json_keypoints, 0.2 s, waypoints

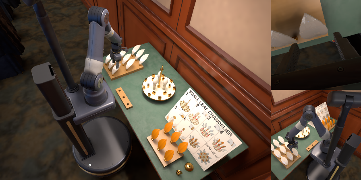R 320 258 116, -14 -1 -99, -1 -100 1, 67. Base. Camera -55 -752 1096, 31 55 -78, 88 -48 1
{"arm": {"points": [336.2, 258.4, 234.9, 320.3, 301.0, 115.7, 319.3, 214.4, 116.3]}, "base": [0.0, 0.0, 0.000]}

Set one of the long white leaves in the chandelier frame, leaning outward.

{"arm": {"points": [333.3, 257.6, 210.4, 317.8, 301.0, 91.4, 316.9, 214.4, 91.5]}, "base": [0.0, -0.1, 0.000]}
